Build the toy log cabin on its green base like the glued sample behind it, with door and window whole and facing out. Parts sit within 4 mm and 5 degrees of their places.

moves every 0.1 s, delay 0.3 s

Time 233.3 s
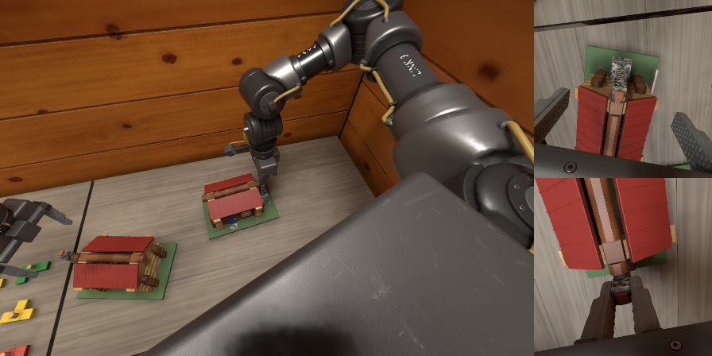C555 R497641346498600499467500594017e549543365 L375627289500600500509500600110e356536236

R500493500
R500486499
R500475499
R500465500
R500459500e507469495
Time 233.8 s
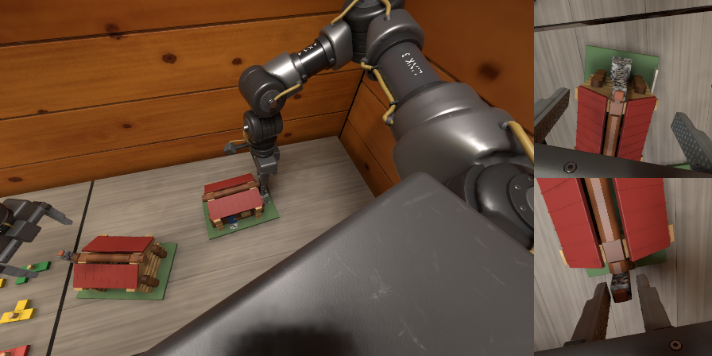C555 R497639346498600499467500594029e549542365 L375627289500600500509500600110e356536236

R501459499e506467493
R500463499e505473493
R500470500
R500480501
R500488500
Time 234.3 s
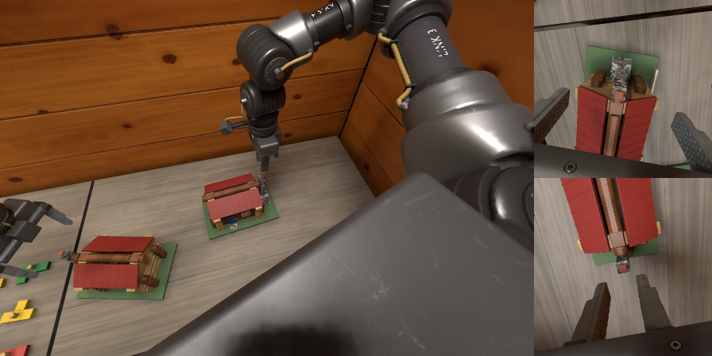C555 R497620346498600499467500594029e552529363 L375627289500600500509500600110e356536236

R500494500
hold
hold
hold
hold
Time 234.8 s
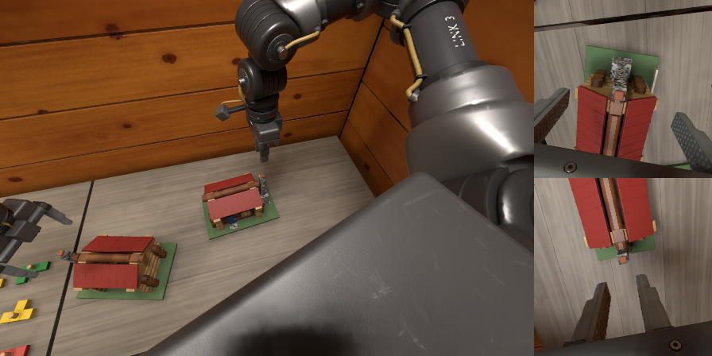C555 R497611346498600499467500594029e554522361 L375627289500600500509500600110e356536236

hold
hold
hold
hold
hold
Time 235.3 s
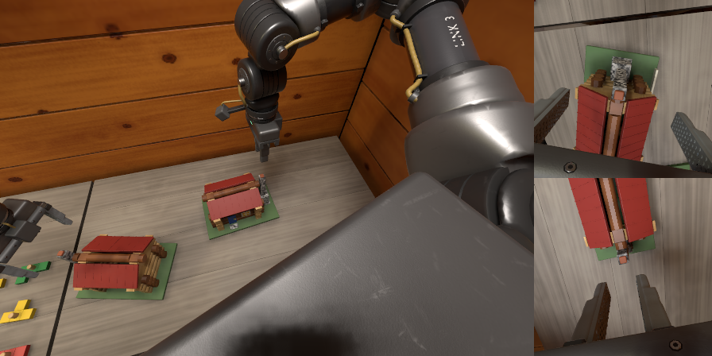C555 R497612346498600499467500594029e554522361 L375627289500600500509500600110e356536236

hold
hold
hold
hold
hold
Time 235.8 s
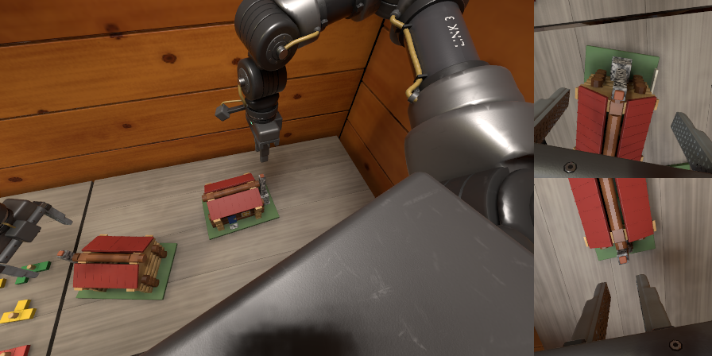C555 R497612346498600499467500594029e554522361 L375627289500600500509500600110e356536236

done
